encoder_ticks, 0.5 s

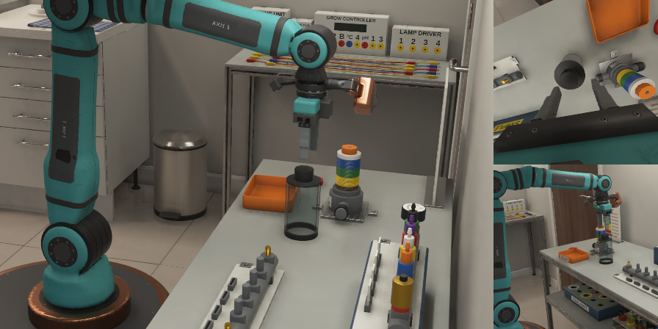R joints -5 -2 102 0 79 1, 637 49 195, 0 0 -100, -8 100 0, 58. Camera 1161 -1556 767, -36 87 -34, 92 39 2
1991,2029,3210,2046,2949,2056,58

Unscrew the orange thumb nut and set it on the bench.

1927,2059,3164,2048,2964,2777,58
